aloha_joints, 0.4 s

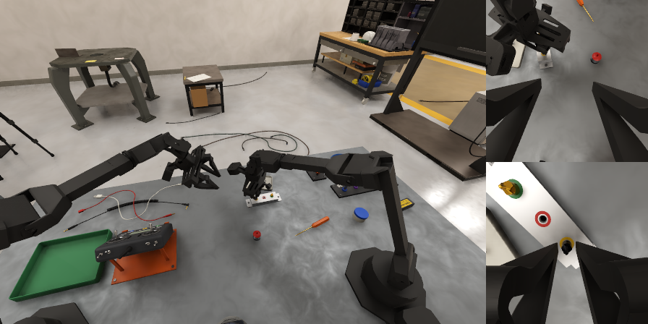R joints 42 31 81 -1 69 -14, 424 -152 39, 1 -1 -100, -82 57 -1, 18. L joints 46 26 65 32 67 118, 377 -3 203, -10 -61 -79, -98 18 -2, 50. Camera -77 -14 676, 74 -13 -66, -17 -99 0
[0.803, 0.455, 1.142, 0.565, 1.170, 2.055, 0.76, 0.725, 0.543, 1.408, -0.016, 1.196, -0.239, 0.27]

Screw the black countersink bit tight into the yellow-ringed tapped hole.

[0.803, 0.455, 1.142, 0.565, 1.170, 2.055, 0.76, 0.728, 0.539, 1.419, -0.016, 1.186, -1.069, 0.27]
